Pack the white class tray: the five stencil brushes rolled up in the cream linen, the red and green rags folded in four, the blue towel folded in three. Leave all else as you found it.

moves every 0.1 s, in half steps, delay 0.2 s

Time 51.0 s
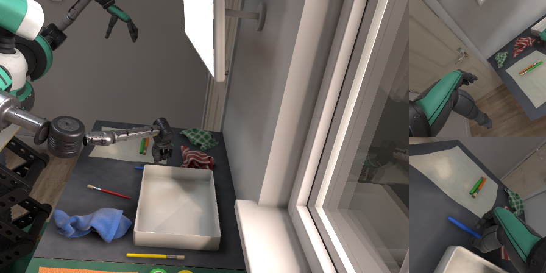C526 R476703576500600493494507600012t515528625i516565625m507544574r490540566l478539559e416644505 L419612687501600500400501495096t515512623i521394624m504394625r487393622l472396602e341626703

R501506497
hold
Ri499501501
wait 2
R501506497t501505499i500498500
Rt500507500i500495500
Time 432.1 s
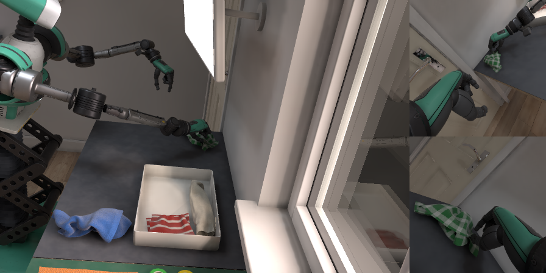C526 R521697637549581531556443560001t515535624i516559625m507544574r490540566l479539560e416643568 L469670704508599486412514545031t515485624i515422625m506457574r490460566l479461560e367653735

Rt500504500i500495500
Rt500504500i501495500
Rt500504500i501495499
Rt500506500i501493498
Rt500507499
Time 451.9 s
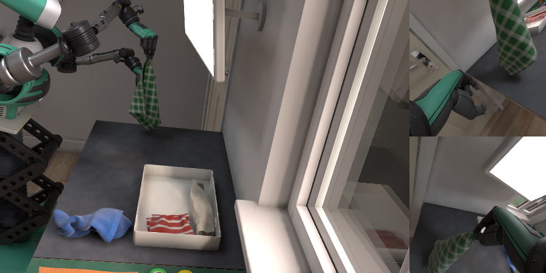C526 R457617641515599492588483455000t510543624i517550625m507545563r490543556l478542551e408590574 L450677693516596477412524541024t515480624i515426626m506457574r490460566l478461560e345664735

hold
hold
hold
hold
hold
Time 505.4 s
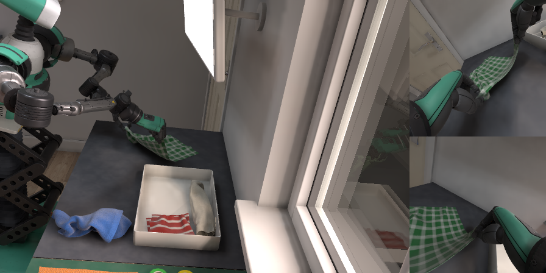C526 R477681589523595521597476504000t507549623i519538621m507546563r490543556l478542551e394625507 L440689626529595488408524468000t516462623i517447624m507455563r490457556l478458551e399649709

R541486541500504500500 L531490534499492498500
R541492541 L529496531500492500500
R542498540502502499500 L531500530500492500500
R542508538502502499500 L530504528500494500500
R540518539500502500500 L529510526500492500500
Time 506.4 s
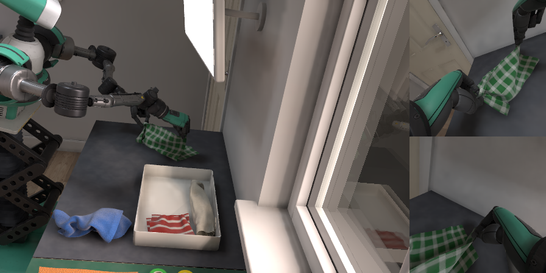C526 R499684610523595520597476500000t507549623i519538621m507546563r490543556l478542551e412626532 L457690642531595492414524456000t516462623i517447624m507455563r490457556l478458551e395646717

R528536522 L519518513500494500500
R523540520 L517520512500494500500
R522538519 L514520511500494500500
R518534516 L512518508500494500500
R515530513 L509514505
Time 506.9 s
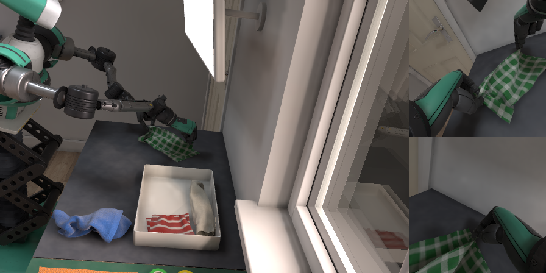C526 R507694617523595520597476500000t508549623i519538621m507546563r490543556l478542551e416632544 L462696646531595494416524450000t516462623i517447624m507455563r490457556l478458551e395648716

R511526510 L506512504501496497500
R509522509 L505510502
R506516508 L503510501500498500500
R503510503 L503506501
hold
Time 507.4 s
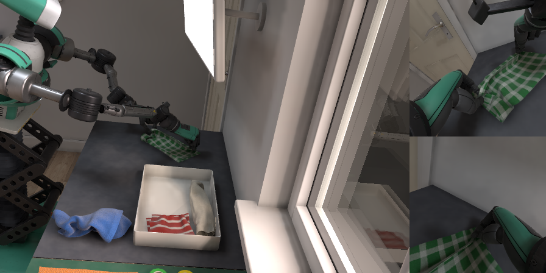C526 R511702620524595520597476500000t508549623i519538621m507546563r490543556l478542551e417637551 L465700647532595495418525448000t516462623i517447624m507455563r490457556l478458551e395650715

L500498500
hold
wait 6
R500498500501500502500
hold
hold
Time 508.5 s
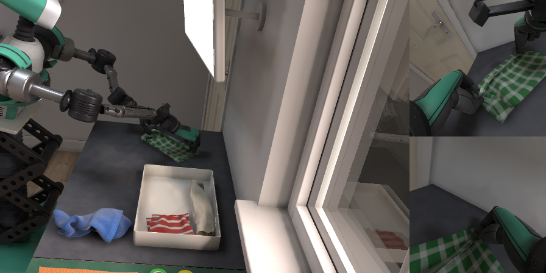C526 R511702620524595520597475500000t508549623i519538621m507546563r490543556l478542551e417638552 L465700647531595495419524447000t516462623i517447624m507455563r490457556l478458551e395650715

R498500501
hold
hold
hold
hold
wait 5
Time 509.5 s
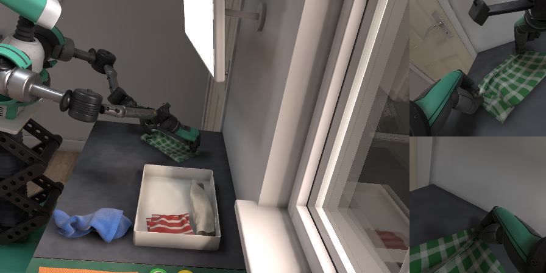C526 R511702620523595521597476500000t508549623i519538621m507546563r490543556l478542551e417638552 L465700647531595495419524447000t516462623i517447624m507455563r490457556l478458551e395650715

hold
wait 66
Rt509518493i502490494 L502500504t502483493i503515493l500500501
Rt510523490i503486491m500499501 L505500506t503475489i505523488
R503498497t509515494i501493496m500498503r500499502l500500501 L507498506t502477490i503521489
R504496494t508503499i499505502m500499504r500499504l501499503 L506496504t501479491i501520490
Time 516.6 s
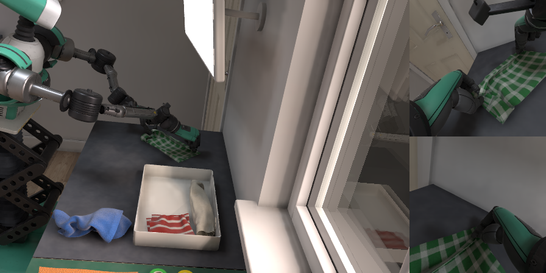C526 R511702620523595521597476500000t508549622i519537620m507546563r490543556l478542551e417638552 L465700648531595495419524447000t517462623i520447624m507455563r490457556l478458551e395650715

R507494492t507488502i497519505m500499506r500498508l501498507 L504496505t502484494i503514494m500500502r500501502l501500501
R511494491t507492502i498514505m500498510r500499505 L503496503t500497499i500502499m500501507r500501503l501501503
R512494492t507488503i497518506l500499504e501492506 L503496503t499506501i498492501r500502508l501502504
R511494495m500500505r500500502 L506496504i497492501m500501508r500502507l501502506
R513494499t507484503i497520504l500500501 L509498509t499510501i497489501m500500505
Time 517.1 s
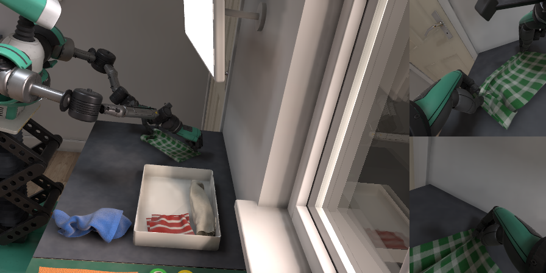C526 R513702618523595521597476500000t508548621i519541621m507543571r490541563l479540558e417638552 L467700649531595495419524447000t516462623i517446624m507456567r490458559l478459553e395650715

R513498505499500498500t507491502i498512503r500500502 L513498514t500505501i499495501m500500502r500500502l500501504
R517498512500498496500t507487503i497516504l501500501 L519498522501500497500t500506500i500495500m500500501r500500502l500500502e498488510
R516500517t502495501i499505501r500500501 L523498527t500503500i500498500r500500501
R515498518501496497500t501492500i499508500 L523498527501500497500t500505500i500495500
R514496516500496496500t500498500i500502500 L521498528503500497500t500502500i500497500
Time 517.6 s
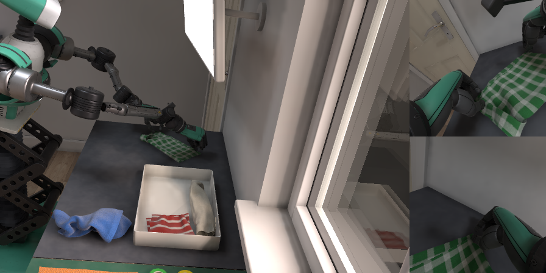C526 R517701620525595521597474501003t515534624i516560626m507544574r490540565l479539559e417638556 L470699653532595496419525447011t515472624i515435625m507457574r490460566l479461560e394648716

R512496512498496496500t500494500i500506500 L518498520t500505500i500495500
R509494509499496498500t500492500i500508500 L513496514
R503486503500494500500 L507486506500502500500
R498474496502492499500 L504474500500504500500
R496458491502492499500 L503462497499508498500
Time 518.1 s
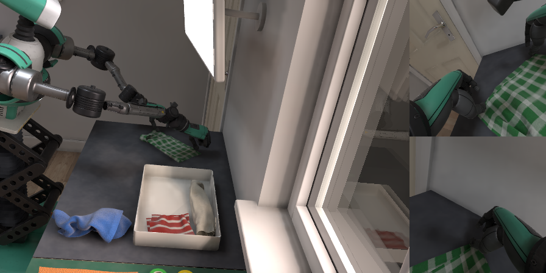C526 R520700623526594522596473505017t515524624i515569625m507544575r490540566l479539560e417639563 L475698659533594497419527448020t515478624i515429625m507457574r490460566l479461560e393647718

R493450490500492500500 L502454495499510498500
R494452492500492500500 L499454494500508500500
R495460494500494500500e502474479 L500460496500508500500e501478506
R498478495500496500500 L501478497
R499492498 L500492500
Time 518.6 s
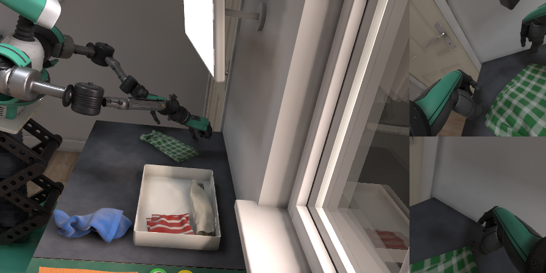C526 R519689621524594524595472512021t515522624i515572625m507544575r490540566l479539560e418634556 L476688657534594494416528454021t515478624i515428625m507457574r490460566l479461560e393644721

hold
hold
R486502489499502498500 L489502485502508499500
R470506478500504496500 L480506470503516497500
R460508470501504493500 L472510458502520495500
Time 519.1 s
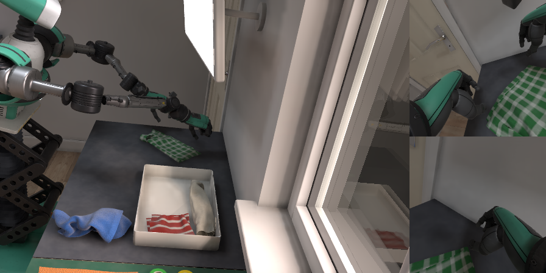C526 R518687621524594524595472513021t515522624i515572625m507544575r490540566l479539560e418631554 L476686657534594494415528456021t515478624i515428625m507457574r490460566l479461560e392641722

R453510469501504493500 L468510453501524493500
R450512468502506495500e483506438 L467512451501526493500
R452512467502506495500e481508443 L467514451501528493500e496504502
R455514470499506494500e479512450 L468514455501526493500
R461516472499504494500e479514459 L471512460502522495500
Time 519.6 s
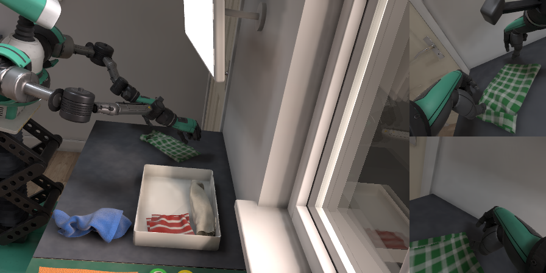C526 R507690613531592524594466508021t515522624i515572625m507544575r490540566l479539560e415632539 L468689645537592488409533475021t515478624i515428625m507457574r490460566l479461560e391644722

R470518478501502497500e485514472 L478516471501518497500
R481514487501502497500e490510483 L486514480498514496500
R489520496 L494520492499510498500
R497524499 L499522498500506500500
R500524500 L500524500500504500500
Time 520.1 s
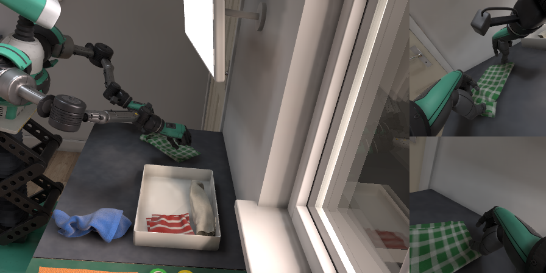C526 R499694607536591523592462505021t515522624i515572625m507544575r490540566l479539560e410636529 L462693636538591483408538492021t515478624i515428625m507457574r490460566l479461560e391645722

R500524500 L499526498
R500524500 L499522498500502500500
R500520500 L500518500498502501500
R498510501 L501510502
hold
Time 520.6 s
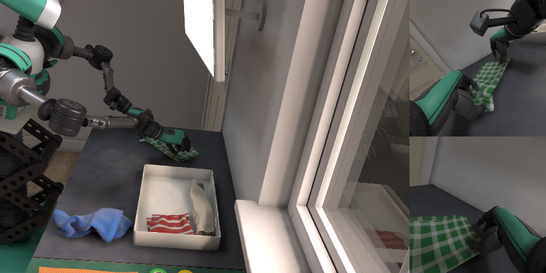C526 R499701607536591523592462505021t515522624i515572625m507544575r490540566l479539560e410640530 L463700636538591482407537495021t515478624i515428625m507457574r490460566l479461560e390648722

hold
hold
L495502502
R500500500 L489502505
R500500500 L484502509
L483502510t500503501
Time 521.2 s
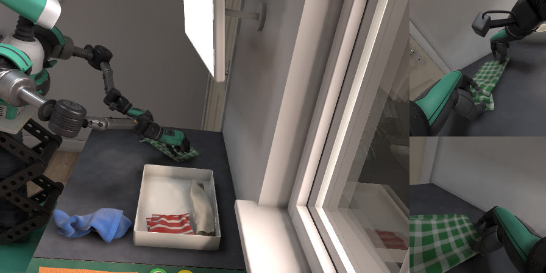C526 R499702607536591523592462505021t515522624i515572625m507544575r490540566l479539560e410641530 L462700636537591481407537495019t515477624i515428625m507457574r490460566l479461560e389649722

L480500509t499504501
L480500509
R500500500 L480500509e490492511
L483502510t499504501
L484502509
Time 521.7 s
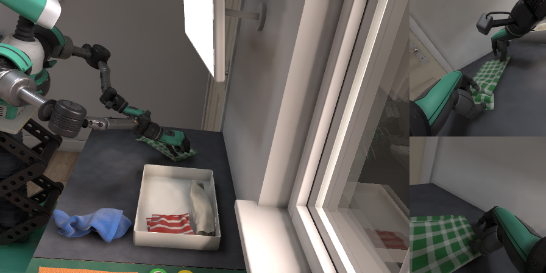C526 R499702607536591523592462505021t515522624i515572625m507544575r490540566l479539560e410641530 L457700639538591481407537495019t516477624i515428625m507457574r490460566l479461560e386649725

L487502506t498504500
L493502503t498505500
L496502502t498506500
hold
hold
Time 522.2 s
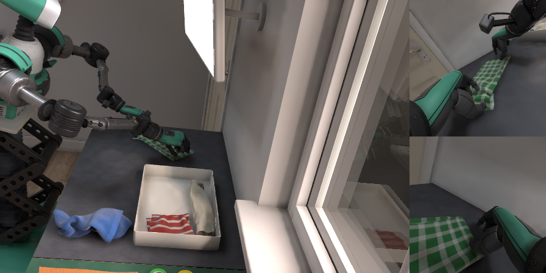C526 R499702607536591523592462505021t515522624i515572625m507544575r490540566l479539560e409641530 L454700640538591481407537495020t515477624i515428625m507457574r490460566l479461560e384647727

hold
R500502500
R500504500
Lt498506501
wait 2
R505502496
R509502491
R513502490
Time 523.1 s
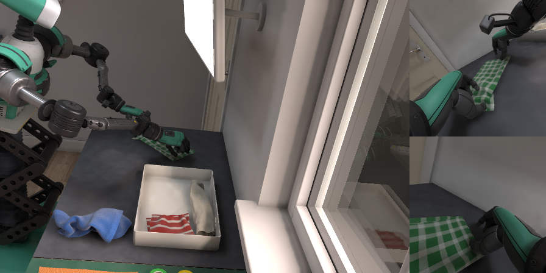C526 R499702607536591523592462505021t515522624i515572625m507544575r490540566l479539560e409641530 L454700640538591481407537495020t515478625i515428625m507457574r490460566l479461560e384647727

R515502489t499499501
R516502486
R516502486t498498501
R516502486 Lt498505500
R516502486t497498500
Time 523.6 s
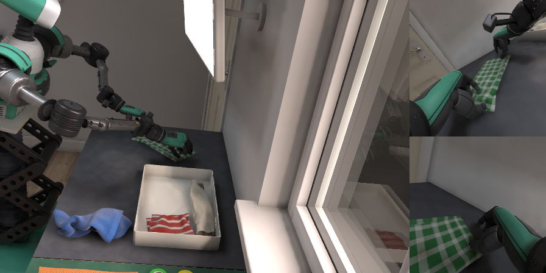C526 R502702604536591523593462505020t516523625i515572625m507544575r490540566l479539560e409641530 L454700640538591481407537495021t515478625i515428625m507457574r490460566l479461560e384647727

R514504487
R512504488t496500499
Rt495500499
hold
Rt494501500
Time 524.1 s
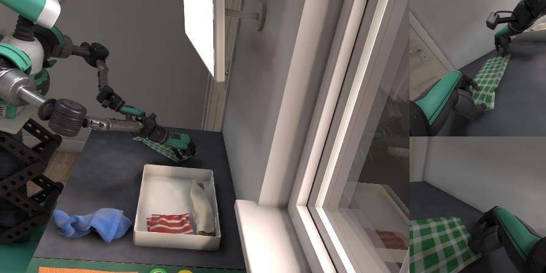C526 R505702601536591523593463505022t518520625i515572625m507544575r490540566l479539560e410640530 L454700640538591481407537495021t515478624i515428625m507457574r490460566l479461560e384647727

Rt494502500 Lt498506500
R503502497t494502500
R503492497t494502499 L500492500
R503480497t494502499e503482497 L500478500
R500472500500500500500t499501500 L503468501t501499500
R498468501t503499500i500501500 L501470502i500501500
R495472502501502502500 L503474503500504500500t502492499i501505499m500500499r500500499l500500499
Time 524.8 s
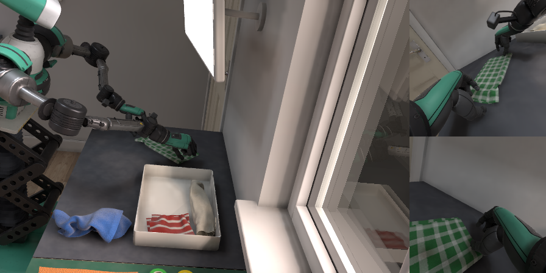C526 R506700601536591523593462505020t511522624i515572625m507544575r490540566l479539560e410639530 L454698640537591481407537495026t513483624i515428625m507457574r490460566l479461560e384647727

R488476503502504504500t503497500i500502500 L510478507497508503500t501498500i500498500m499500500r500501500l501500500
R479478503503508507500 L517480514494514507500
R472478506506510508500t501498500i500502500 L524482520493520510500t500503501i499495501
R467478509509512511500 L530482523494524511500
R460482509510516513500t500498500i499502500 L536484525493526514500t500502500i500498500r500499500
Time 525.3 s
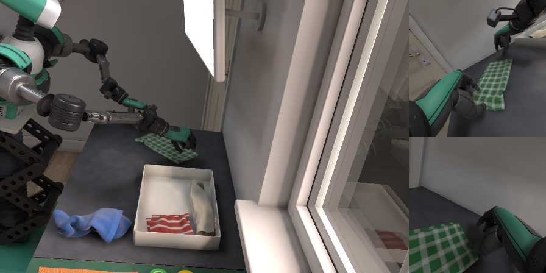C526 R503693601534591523594465501024t515520624i515574625m507544575r490540566l479539560e410635528 L456692642534591477406535500022t515479624i516428625m506457574r490460566l479461560e382642730

R458486510510518513500i500501500e497488493 L539486524492528517500
R457488513510520513500t500498500i500502500 L541486523492528517500t500501500
R458490515510520513500 L543488518493528514500t500502500i500498500e522454490
R460494514510520513500t500498500 L543492513495526513500t500502500
R462500517510520513500i500501500 L546496505497522512500
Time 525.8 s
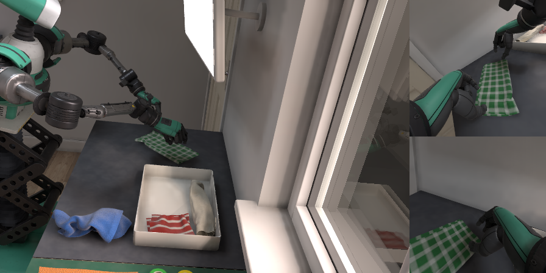C526 R492689604528592527596476483027t515518624i515576625m507544575r490540566l479539560e408632525 L465688648514593466405522522026t515482624i515425625m506457574r490460566l479461560e381633733

R463502521511522510500i500501500 L546500494498522514500t500502500i499499500
R462504528511524510500 L548504485499522516500
R460506533511526510500t500499500i500501500e514506526 L551506477500522513500i500498500
R463508534511526510500e517506532 L551508472501522513500i500499500
R464508532510526508500t500498500i500501500e514510531 L550508470501522513500t500501500i500499500
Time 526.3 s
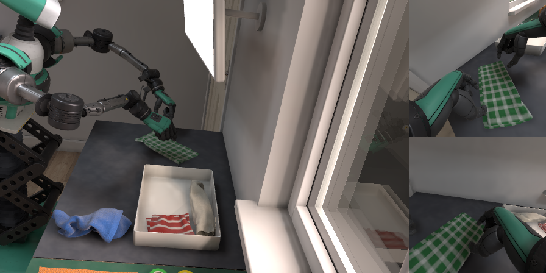C526 R481689609524592531592489462029t515516624i515578625m507544575r490540566l479539560e409634528 L477687647493592462410511542029t515484624i515423625m506457574r490460566l479461560e391629725

R469506529510522507500i500501500e511512528 L545504473501518511500i500499500
R474506525509518505500e507510525 L535502480502514508500
R484504514504510505500 L519502489
hold
R500500500500500500500 L498500501500500500500
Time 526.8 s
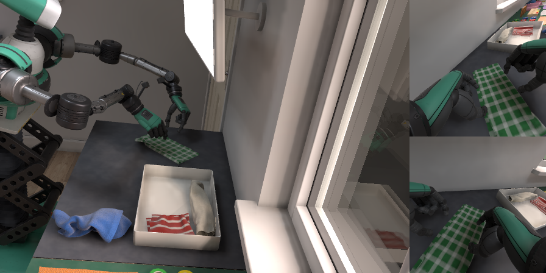C526 R472691618525591534581499442032t514514624i515579625m507544575r490540566l479539560e413637535 L488689641475591465419500558031t515485624i515421625m506457574r490460566l479461560e405636705

R500498500
L500500500
R501502497 L501504497
R506520495500502500500 L501520488500502500500
R513538490501504502500 L501536478500504500500
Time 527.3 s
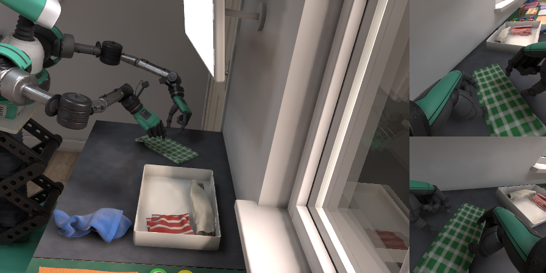C526 R472691618525591534581500441032t514514624i515579625m507544575r490540566l479539560e413637536 L489689640475591466419500559031t515485624i515421625m506457574r490460566l479461560e406636704

R514546487501504502500 L499544474503504501500
R512544488500504500500 L501540478503504501500
R506534493 L500532487500502500500
R501522497 L500520496
R500514500 L499514503
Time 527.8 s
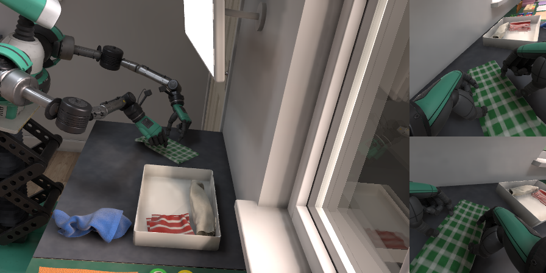C526 R475700616525591533579501439032t514514624i515579625m507544575r490540566l479539560e412641536 L489698635473591468421499562031t515485624i515421625m506457574r490460566l479461560e408640697

R500508500e503498503 L500510500
R500504500 Le502496499
L500500500
hold
hold
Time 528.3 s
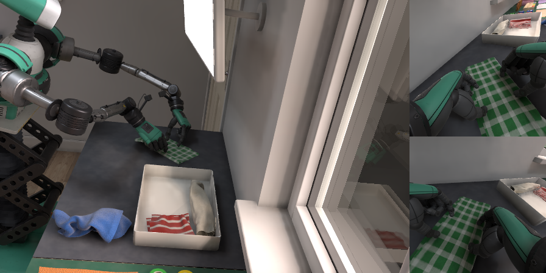C526 R475704615526591533579500438032t514514624i515579625m507544575r490540566l479539560e412642537 L489702634473590467421499562031t515485624i515421625m506457574r490460566l479461560e408642696

R498502501
R500506500 L500502500
hold
hold
hold
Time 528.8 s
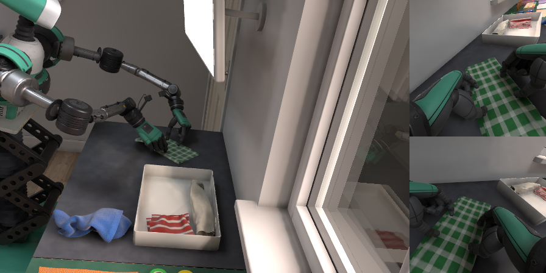C526 R475704615526591533579500438032t514514624i515579625m507544575r490540566l479539560e412642537 L490702635473591467421499562031t515485624i515421625m506457574r490460566l479461560e408642696

R497502499 L500500500
R499504498 L500504500
R500504500
hold
hold
Rt500503501i499498500 Lt500498500i500503500
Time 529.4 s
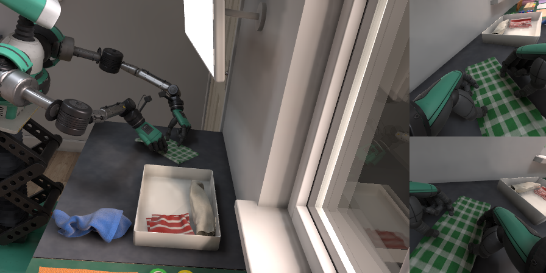C526 R475705615526591533579500438032t515514624i515579625m507544575r490540566l479539560e412643537 L490703635473591467421499562031t515485624i515421625m506457574r490460566l479461560e408642695

Rt500508500i500492499m500499499r500500499l500500499 Lt501492499i501508499r500500499l500500499
Rt501517498i501484498m500500497r500500497l500500497 Lt501484498i501516498m501500497r500500497l500500497
Rt501522496i502480496m500500497 Lt501479496i501519496
Rt500515497i501487498m500500497r500500497l501500497 Lt500486497i501513497m500500497r500500497l500500497
Rt500504500i500497500m500500497r500500497 Lt500495500i500504500m500500497r500500497
Rt499497502i499504502 Lt500501501i500499501l500500498
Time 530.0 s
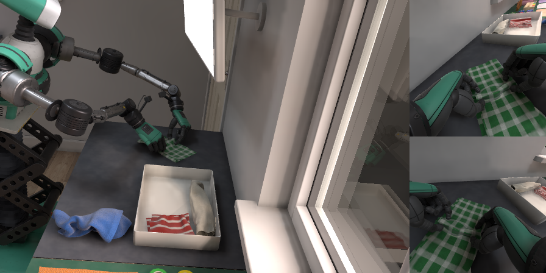C526 R475705615526591533579500438005t516532622i516561623m507544571r490540563l479539557e412643537 L490703635473591467421499562004t516467622i516439623m507457571r490460563l479461557e408642695

Rt499494502i499506502m499500500r500501500 Lt499504502i499496502m500500499r499500500l501500500
Rt499491502i499509502m500500502r500500502l500500502 Lt499509502i499492502m500500502r500500502l500500502
Rt499490501i499509501m500499504r500501504 Lt499511502i499490502r500499504l500501503
Rt499491501i499508501 Lt499510501i499491501m500500502
Rt499493501i499507501m500500502r500500502l500500502 Lt499508501i499494501m500500502r500500502l500500502
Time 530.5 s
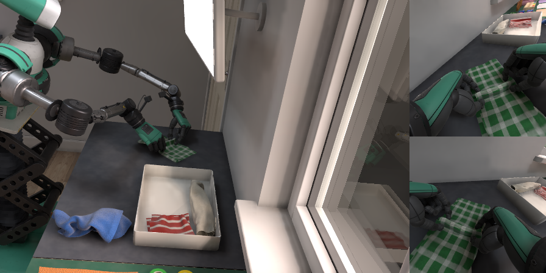C526 R475705615526591533579500438011t516529624i516566625m506544571r490540562l479539557e412643537 L490703635473591467421499562010t515471624i516435625m506457570r490460563l479461557e408642695

Rt499494501i499506501m500501502 Lt499506500i499496500m500500502r500501501
Rt499495500r500499501 Lt500504500m500500502
Rt499501500i499501500l500500501 Lt500498500i500501500m500499502r500500501
Rt500507499i500494499m500500499 Lt501491499i501507499r500500499
Rt500514498i501488498m500500497r500500498l500500498 Lt501483497i502515497m500500498r500500497l501499498
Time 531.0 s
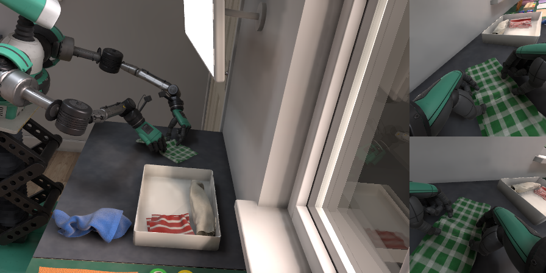C526 R475705615526591533579500438022t515520624i515572626m507544574r490540566l479539559e412643537 L489703635473591467421499562023t515480624i515427625m507457573r490460566l478461559e408642695

Rt501520495i502482495r500500497l501500497 Lt502478494i503520494m500500497
Rt501519494i502482494m500500497r500500497 Lt501483495i502516495m500500497r500500497l501500497
Rt501511497i502491497m500500497r500500497l501501497 Lt501490497m500500497r500500497l500500498
Rt500500501i500501501m500500497r500500497 Lt500492498m500500497r500500497l500500498
Rt499499501i499502502m500500497r500500497l500500498 Lt501490497i501509497m500500497r500500497l500500498
